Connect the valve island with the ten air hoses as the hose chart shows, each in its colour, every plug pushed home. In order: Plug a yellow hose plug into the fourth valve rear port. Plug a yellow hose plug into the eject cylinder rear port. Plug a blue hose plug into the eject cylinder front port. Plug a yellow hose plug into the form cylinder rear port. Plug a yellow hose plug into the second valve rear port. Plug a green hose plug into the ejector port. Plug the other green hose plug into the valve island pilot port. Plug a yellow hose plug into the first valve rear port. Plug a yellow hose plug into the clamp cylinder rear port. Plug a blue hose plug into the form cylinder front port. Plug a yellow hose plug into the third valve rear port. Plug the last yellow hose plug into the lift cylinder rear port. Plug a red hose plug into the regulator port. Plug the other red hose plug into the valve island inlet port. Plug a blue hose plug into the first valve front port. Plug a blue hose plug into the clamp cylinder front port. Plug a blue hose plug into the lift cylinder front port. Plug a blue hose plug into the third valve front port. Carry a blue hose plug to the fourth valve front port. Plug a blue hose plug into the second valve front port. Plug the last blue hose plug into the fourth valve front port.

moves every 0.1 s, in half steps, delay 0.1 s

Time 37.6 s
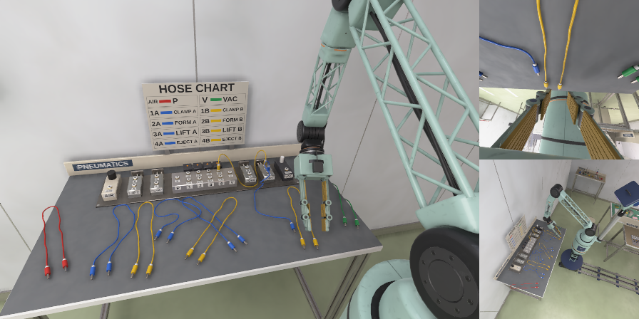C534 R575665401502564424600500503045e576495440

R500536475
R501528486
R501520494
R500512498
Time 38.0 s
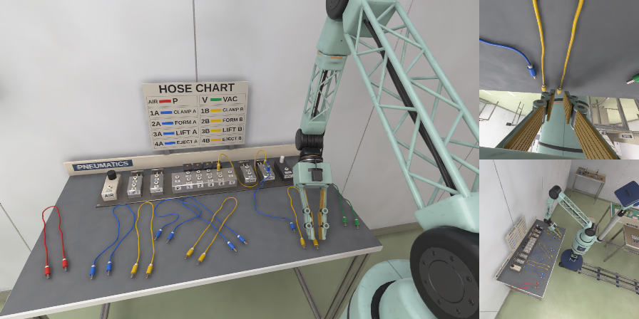C534 R575671396504564423600500505023e574501443

R500506500
hold
hold
R500500500500500500477
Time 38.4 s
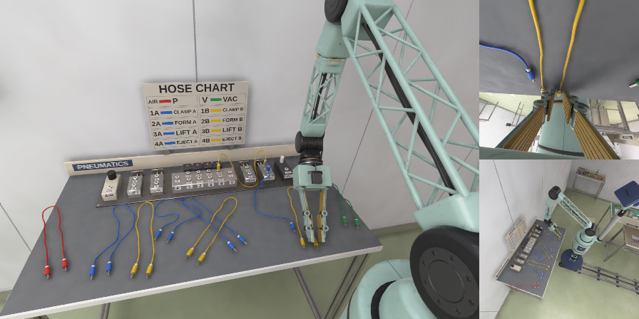C534 R575673396504564424600500505023e574502444

hold
hold
hold
hold
hold
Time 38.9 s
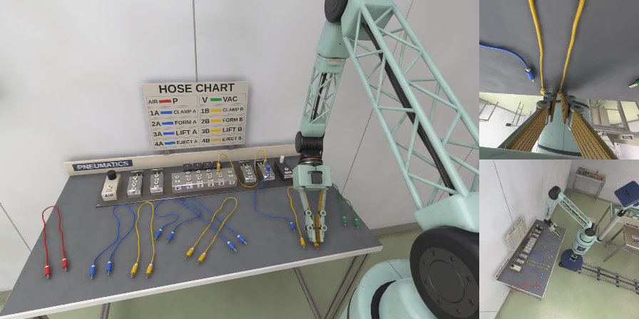C534 R575673396504564423600500505012e574502444

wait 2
R500482500508500502500
R500460502514500501500
R497444503524500502500
R494440509529502501500
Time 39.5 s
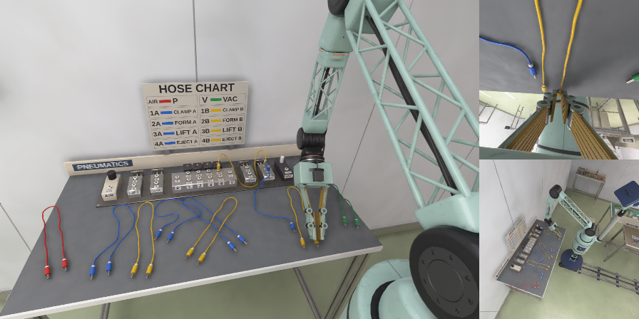C534 R575669396503568427600500505012e575495440

R490436514531500501500
R487440522530500503500
R481444526530498503500
R477448538532498503500
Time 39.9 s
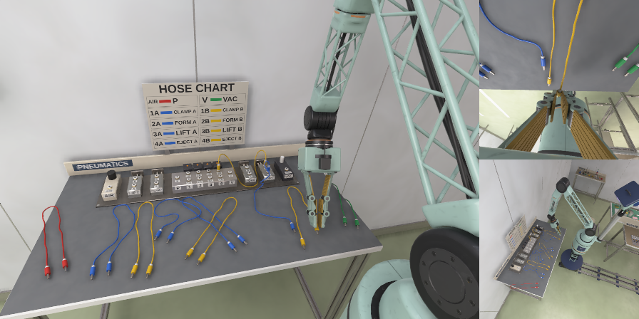C534 R573656399502584445600501504012e575470421

R469454546534496504500
R465462553536494504500
R459472562536494504500
R455478568538496505500
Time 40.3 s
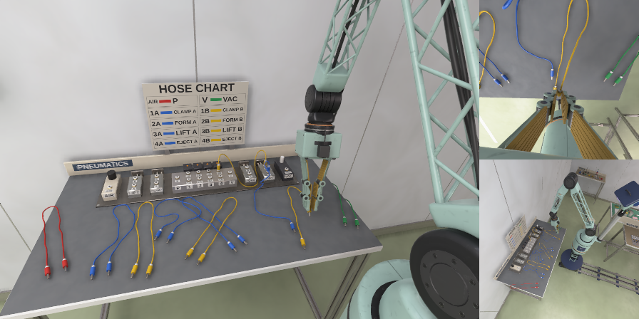C534 R566646409501595468600502508012e572453402

R451484577537496507500
R448486580537494507500
R446488582539494507500
R441488585541496508500
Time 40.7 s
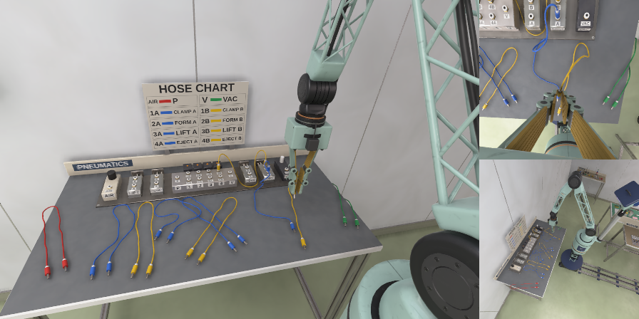C534 R556642425498600494599502513012e567446392

R441486587541496510500
R440486589539496509500
R440484591539496507500
R433480591539496507500
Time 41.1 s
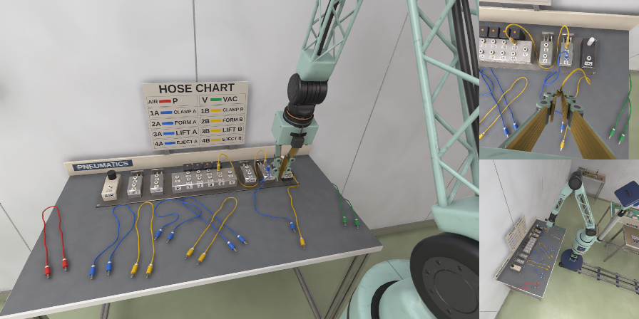C534 R543640443493597521598504518012e562445389

R436486590537496507500
R440494591537498509500
R440510589535498508500
R443532583534496506500
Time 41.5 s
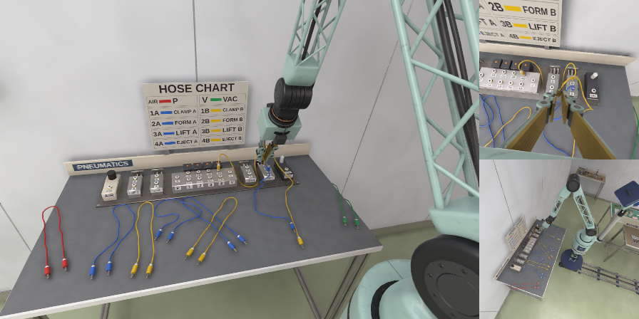C534 R529636463488589545598503521012e554449392

R455554568528498503500
R471572545522498501500
R484568523516498502500
R496552509508500500500
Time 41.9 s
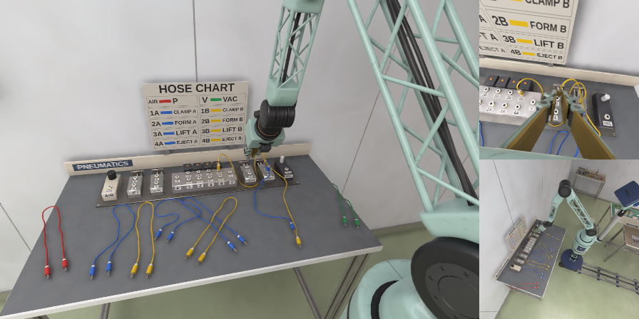C534 R519646477485579560597501523012e542464405

R502530500
R502518499
R500510498500500500500
R500504500
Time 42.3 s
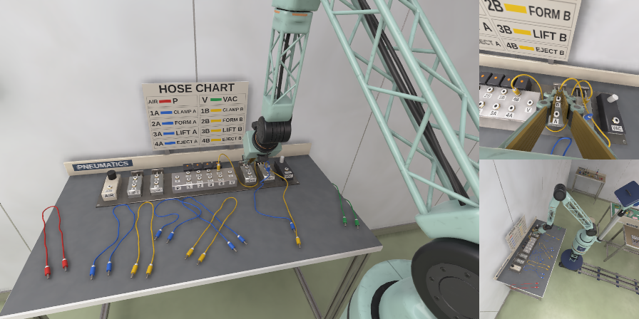C534 R518654479485576563597500523012e538472412

hold
hold
hold
R500506498
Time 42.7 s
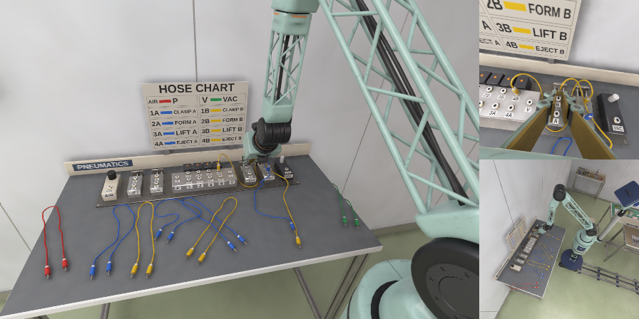C534 R518654479485576563597500523012e537473412

R500514498502500499500
R500518500
R500520500
hold
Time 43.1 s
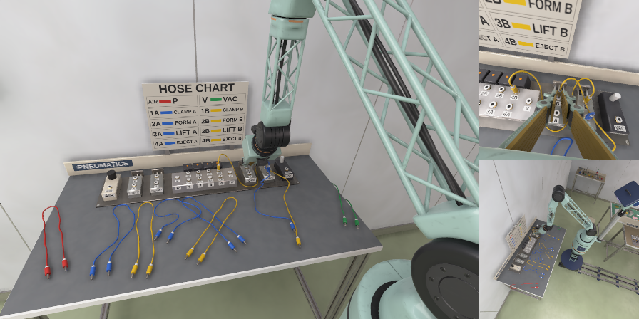C534 R518657478485576564597500523012e536475414

R500504500
hold
hold
R500510500
R500516500
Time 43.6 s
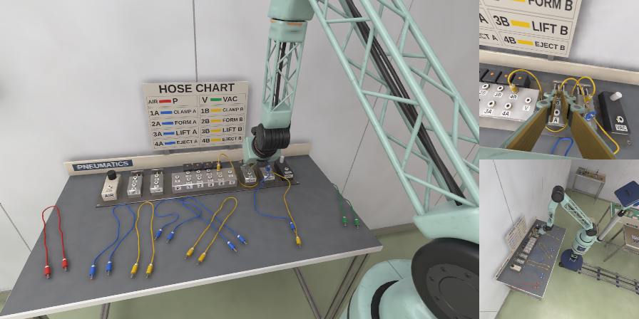C534 R518658478485575564597500523012e535477415

R500522500
R500520498
R500518500
hold
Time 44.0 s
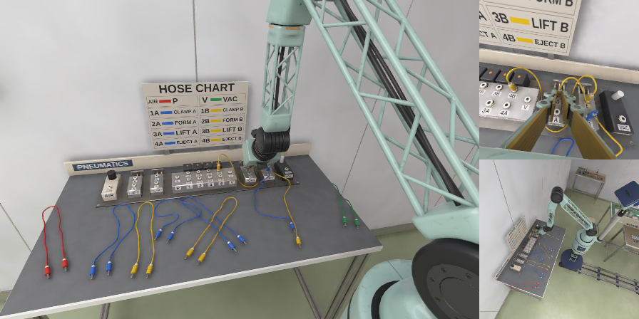C534 R518661478485575565597500523012e534480417

R500504500
R500498498
hold
R500498500
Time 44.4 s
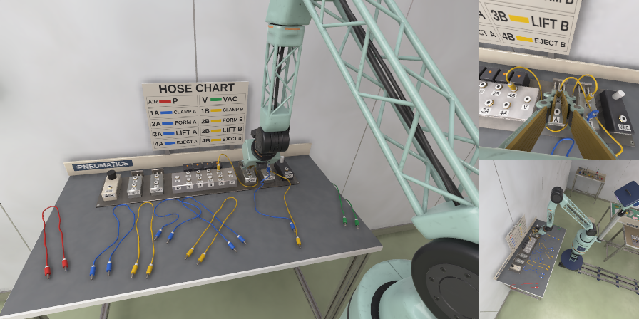C534 R518661478486576564597499523012e535479416

hold
hold
R500498500500500500514
R500498500501500502510
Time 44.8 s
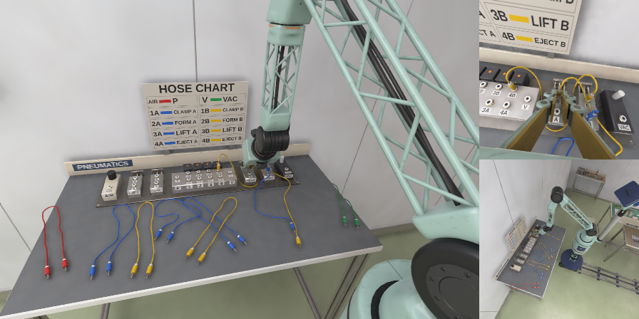C534 R518661478486576564597499523012e535479416

hold
hold
R502492492498500500500
R505474479496498499500
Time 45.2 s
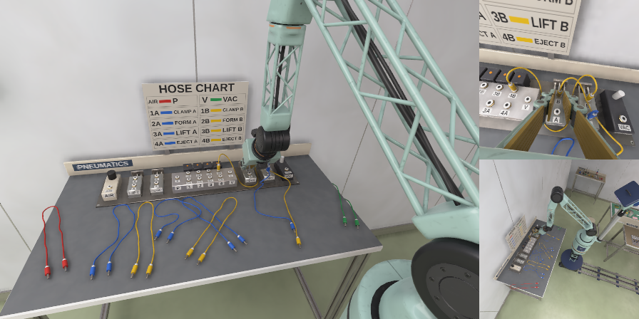C534 R518660478485575564597500523022e535479416

R508450467494498501500
R508428467487500501500
R507414471484502500500
R505406477481502502500
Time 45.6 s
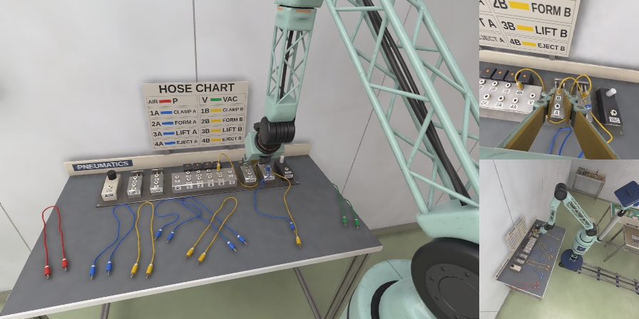C534 R520650473484578560597502523022e540467408

R511412472479500501500
R527432453475500500500
R540462433470502497500
R546498425466504494500
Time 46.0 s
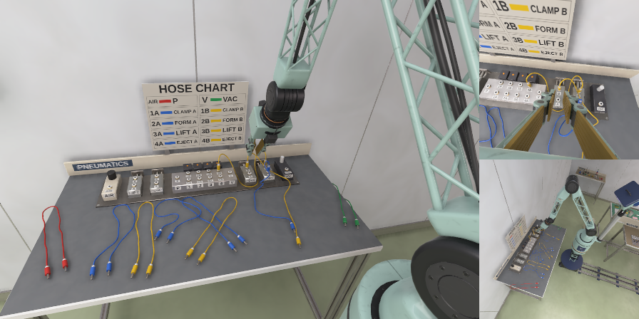C534 R523632465484586549597505522022e552448389

R546524425463504493523
R548532427461502493500
R548532427461502493500
R548532427461504493500
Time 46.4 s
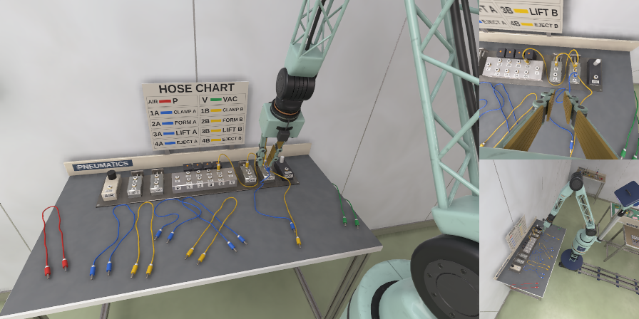C534 R533635448489596526598506518030e558444386

R548530429461504493500
R545528430459506492500
R542526434459506492500
R539528437461504493500
